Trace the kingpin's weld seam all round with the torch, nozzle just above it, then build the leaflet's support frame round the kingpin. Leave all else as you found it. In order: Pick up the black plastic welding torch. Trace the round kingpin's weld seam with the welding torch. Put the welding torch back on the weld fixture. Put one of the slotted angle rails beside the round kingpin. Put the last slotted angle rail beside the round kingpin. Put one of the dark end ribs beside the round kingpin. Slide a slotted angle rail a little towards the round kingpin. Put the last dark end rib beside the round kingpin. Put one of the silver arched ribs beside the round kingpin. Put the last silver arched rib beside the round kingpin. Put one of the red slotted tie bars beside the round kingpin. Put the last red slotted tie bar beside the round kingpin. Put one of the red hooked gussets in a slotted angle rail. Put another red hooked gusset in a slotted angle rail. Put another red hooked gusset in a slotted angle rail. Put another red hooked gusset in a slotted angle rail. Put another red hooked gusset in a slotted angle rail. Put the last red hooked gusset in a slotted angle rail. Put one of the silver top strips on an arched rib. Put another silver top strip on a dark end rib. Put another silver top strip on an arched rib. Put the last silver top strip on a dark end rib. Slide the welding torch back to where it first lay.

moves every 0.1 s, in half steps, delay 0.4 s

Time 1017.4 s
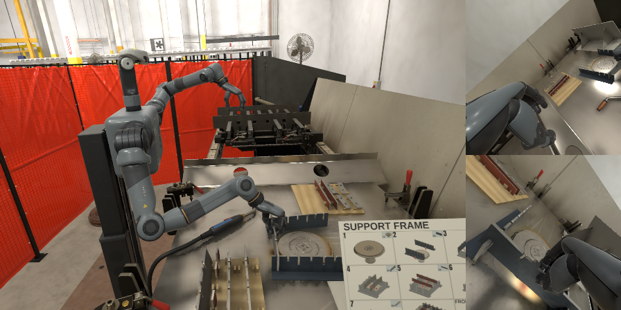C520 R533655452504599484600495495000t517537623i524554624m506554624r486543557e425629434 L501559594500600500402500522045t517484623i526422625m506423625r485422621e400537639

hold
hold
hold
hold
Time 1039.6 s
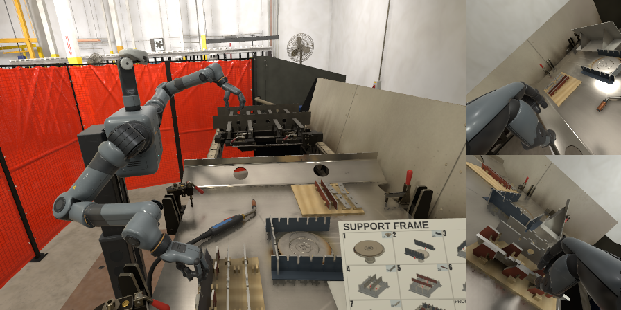C520 R465649396514599498599486500014t516532623i525562625m506562625r487541566e359611440 L501559594500600500402500522045t517484623i526422625m506423625r485422621e400537639

R510528499
R513532500
R511530501
R508528501
R507524502e502500493
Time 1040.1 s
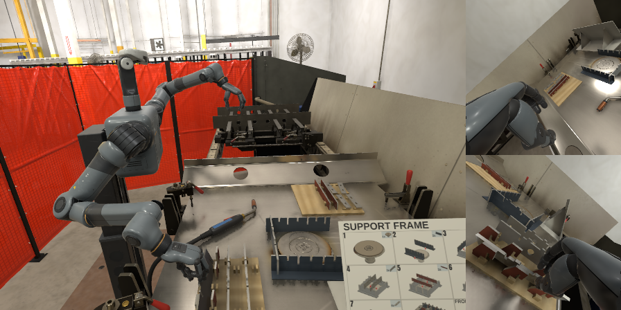C520 R466650396514599498599486500014t516532623i525562625m506562625r487541566e359611440 L501559594500600500402500522045t517484623i526422625m506423625r485422621e400537639

R503514500
hold
hold
hold
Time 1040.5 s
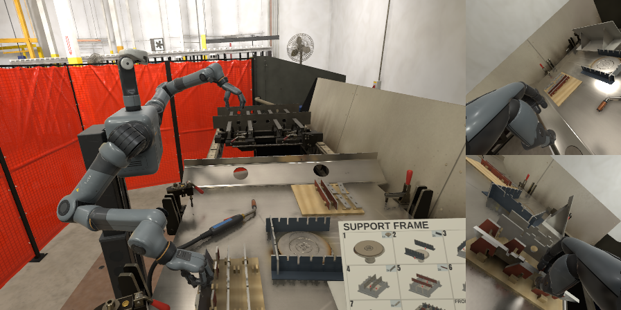C520 R468656396514599498599486500014t516532623i525562625m506562625r487541566e361614440 L501559594500600500402500522045t517484623i526422625m506423625r485422621e400537639

Rt500505500i499494500m500494500
hold
Ri499494499m500494499
R500500500t500504500i500498499m500499499
Rt500502500
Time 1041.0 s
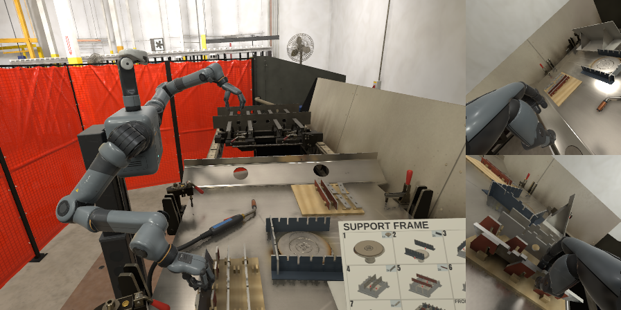C520 R468658396514599498599486499014t516532623i525562625m506562625r487541566e361613439 L501559594500600500402500522045t517484623i526422625m506423625r485422621e400537639

Rt501510497i499494498m500494498r500500499
Rt503520492i499488496m500488495r500500497
Rt504528487i499484494m500485493
Rr500500497
